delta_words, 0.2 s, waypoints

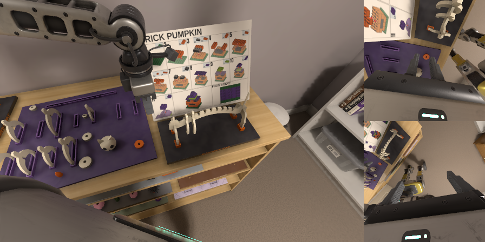R 319 -47 119, 0 100 0, 96 0 -29, 110. L -96 341 312, 1 100 1, 29 0 -96, 28. Base. Head 17 53. Camera 507, 0 80 60, 100 0 0

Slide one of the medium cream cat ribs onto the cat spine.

R right 0 L left 54 down 1 ccw 1
